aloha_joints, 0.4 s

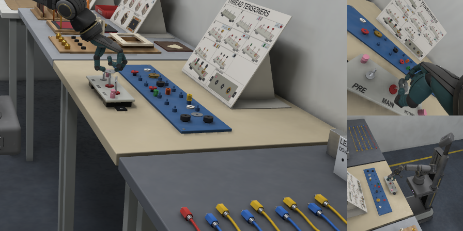R joints 79 -45 63 134 65 42 -38, 427 1 67, 3 0 -100, 98 -20 3, 14, tips 14 21 90, 14 57 92, 6 37 56. Torso joints 438. Base. Camera 35 -1536 470, 34 89 -31, 94 -33 8
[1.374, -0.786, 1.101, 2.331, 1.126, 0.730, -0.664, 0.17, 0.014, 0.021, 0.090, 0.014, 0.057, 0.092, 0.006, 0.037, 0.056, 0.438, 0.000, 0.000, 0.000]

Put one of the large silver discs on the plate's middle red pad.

[1.386, -0.771, 1.157, 2.368, 1.188, 0.671, -0.710, 0.00, 0.014, 0.023, 0.089, 0.015, 0.052, 0.090, 0.006, 0.037, 0.057, 0.439, 0.000, 0.000, 0.000]
